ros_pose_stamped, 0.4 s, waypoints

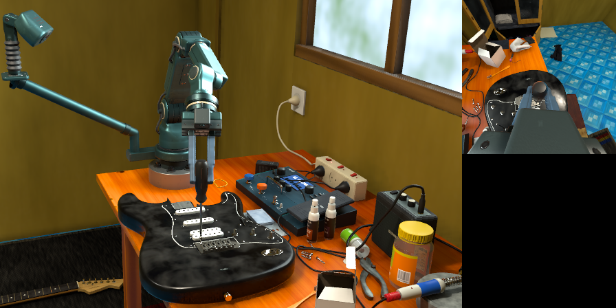R 458 -96 916, 64 -23 -73, -33 -94 1, 23. Camera 1474 -485 1359, -86 38 -34, 40 92 3
pose: {position: {x: 0.4580, y: -0.0961, z: 0.9160}, orientation: {x: 0.918, y: -0.156, z: 0.359, w: 0.064}}
gripper: {position: 0.0228}

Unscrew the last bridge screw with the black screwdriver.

pose: {position: {x: 0.4577, y: -0.0973, z: 0.9164}, orientation: {x: 0.853, y: -0.371, z: 0.337, w: 0.146}}
gripper: {position: 0.0000}
